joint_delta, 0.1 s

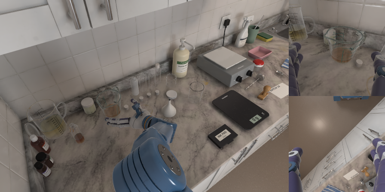R joints 161 0 70 0 -90 -90, 548 -226 1243, 0 0 -100, 0 100 0, 126, tips 0 -75 146, 12 74 147, -12 74 147. L joints 139 47 96 34 66 44, 600 663 1029, 44 87 -24, 89 -45 0, 126, tips 0 75 145, 12 -74 147, -12 -74 147. Torso joints 695. Camera 148 428 1606, 68 19 -70, 22 -97 -5

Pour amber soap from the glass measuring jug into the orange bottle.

R502500501501499500500 L424463444479466561500t500500500i500500500m500500500
